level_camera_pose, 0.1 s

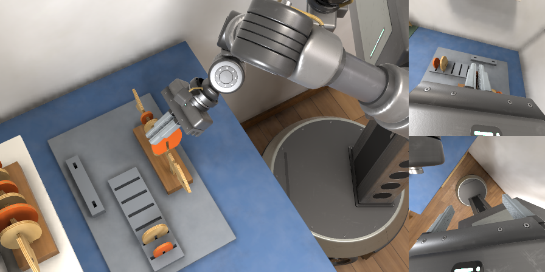R 218 889 677, -1 97 23, 9 -23 97, 110. L -95 1043 507, -71 57 -40, -49 0 87, 6. Base. Camera 1277, 1 90 44, 100 -1 0
R554722419499597523509477597110 L476761377429557460451500587006 B500500500

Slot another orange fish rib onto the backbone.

L476762377429557460451500587000
